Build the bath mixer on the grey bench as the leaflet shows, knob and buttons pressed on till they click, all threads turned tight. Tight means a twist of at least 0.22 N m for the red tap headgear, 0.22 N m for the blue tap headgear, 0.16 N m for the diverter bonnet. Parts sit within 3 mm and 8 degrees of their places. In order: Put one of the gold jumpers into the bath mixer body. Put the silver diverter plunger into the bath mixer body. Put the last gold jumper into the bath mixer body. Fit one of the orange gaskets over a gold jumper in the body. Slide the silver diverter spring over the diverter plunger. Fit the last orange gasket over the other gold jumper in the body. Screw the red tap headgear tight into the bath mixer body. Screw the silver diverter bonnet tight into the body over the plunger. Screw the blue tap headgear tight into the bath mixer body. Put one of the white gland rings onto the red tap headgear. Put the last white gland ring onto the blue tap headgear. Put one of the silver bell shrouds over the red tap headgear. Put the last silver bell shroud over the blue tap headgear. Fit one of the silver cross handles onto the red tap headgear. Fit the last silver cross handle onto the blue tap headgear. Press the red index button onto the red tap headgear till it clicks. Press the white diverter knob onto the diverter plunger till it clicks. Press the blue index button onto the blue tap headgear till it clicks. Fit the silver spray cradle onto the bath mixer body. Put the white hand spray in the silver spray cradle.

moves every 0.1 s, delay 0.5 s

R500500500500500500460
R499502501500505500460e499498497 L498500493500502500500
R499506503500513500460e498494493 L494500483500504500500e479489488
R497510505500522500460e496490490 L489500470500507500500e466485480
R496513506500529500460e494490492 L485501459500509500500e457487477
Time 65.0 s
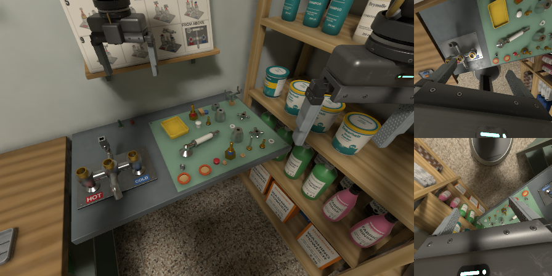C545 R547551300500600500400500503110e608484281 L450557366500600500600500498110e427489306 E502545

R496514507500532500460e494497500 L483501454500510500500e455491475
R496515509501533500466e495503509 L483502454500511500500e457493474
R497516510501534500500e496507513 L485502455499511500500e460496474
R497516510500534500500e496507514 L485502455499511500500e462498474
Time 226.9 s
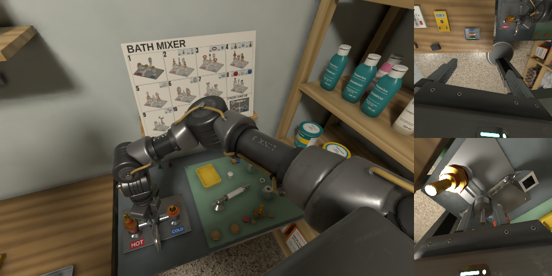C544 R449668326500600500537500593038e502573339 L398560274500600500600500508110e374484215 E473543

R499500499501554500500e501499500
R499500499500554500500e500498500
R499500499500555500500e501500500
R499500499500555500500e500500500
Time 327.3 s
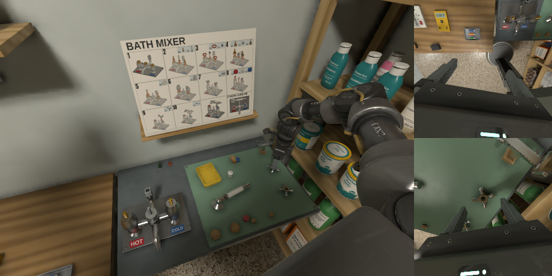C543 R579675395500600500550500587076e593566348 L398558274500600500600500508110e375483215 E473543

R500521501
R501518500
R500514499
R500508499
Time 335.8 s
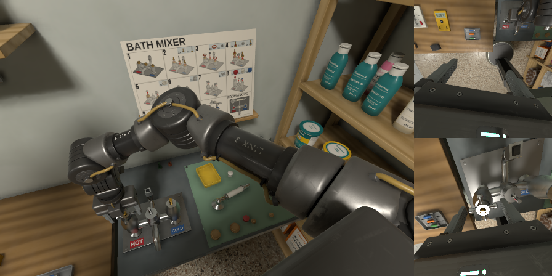C543 R431656320500600500595500532076e486560328 L398559274500600500600500508110e375483215 E473543

R531502468e511499512
R542503477500502500500e520501519
R550504493500504500500e531504526
R553505508499506500500e538505529
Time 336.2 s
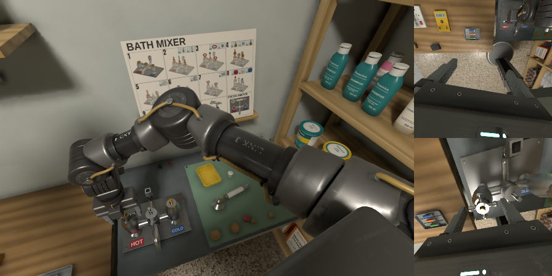C543 R434656315500600500595500532076e486560329 L398559274500600500600500508110e375483215 E473543

R552506517499506499500
R551507521499505499500
R551506522500504500500
R551505521500504500500
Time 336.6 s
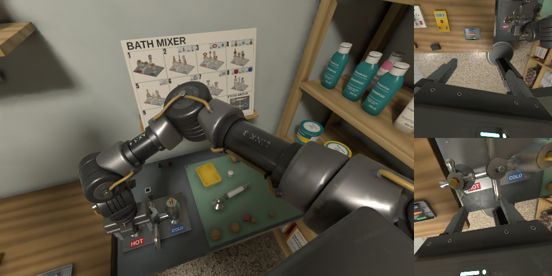C543 R452657308499600501596500529076e495560337 L398558274500600500600500508110e375483215 E473543

R550505520500505499500
R550506521500505499500e548500515
R550506521500505500500e552499513
R550505521500504500500e554499510
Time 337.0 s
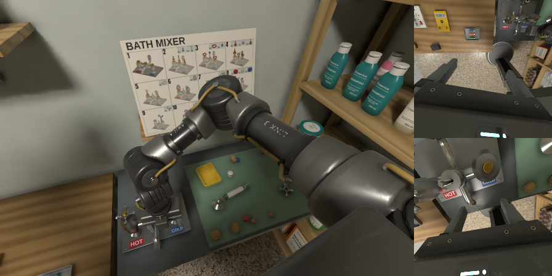C544 R471659316499600500598501522076e514562348 L398559274500600500600500508110e375483215 E473543

R551506521500504500500e557499507
R550505521500505500500
R550505521500505499500
R550505520500504499500
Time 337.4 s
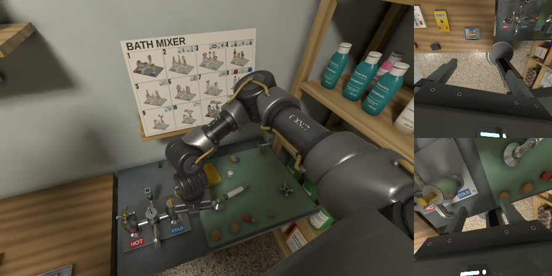C543 R493662325500600500599500515076e536562355 L398559274500600500600500508110e375483215 E473543

R550506521500505500500
R549506521500505500500e556496489
R550505521500504500500e551496485
R550505521500504500500
